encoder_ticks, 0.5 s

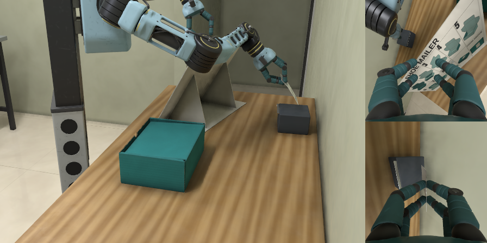R joints 59 21 -67 79 16 -82 77, 661 -156 192, 64 -30 -71, 64 -30 71, 0, tips 19 -6 130, 19 6 130, -19 6 131, -19 -6 131. L joints 85 48 -76 131 76 -74 73, 419 43 327, 35 -40 -85, -90 10 -42, 33, tips 19 25 131, 19 -25 131, -19 -25 131, -19 25 131. Torso joints 762. Base. Camera -35 -1446 636, 22 89 -40, 97 -24 1
2722,2290,1284,2944,2232,1110,2927,0,19,-6,130,19,6,130,-19,6,131,-19,-6,131,3016,2595,1188,3542,2915,1207,2879,33,19,25,131,19,-25,131,-19,-25,131,-19,25,131,762,0,0,2048

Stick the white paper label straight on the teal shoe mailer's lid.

2720,2296,1284,2956,2231,1105,2929,0,19,-1,127,19,-3,125,-19,-8,124,-19,8,124,3018,2594,1188,3549,2914,1204,2886,33,19,25,131,19,-25,131,-19,-26,131,-19,25,131,762,-66,-46,1977
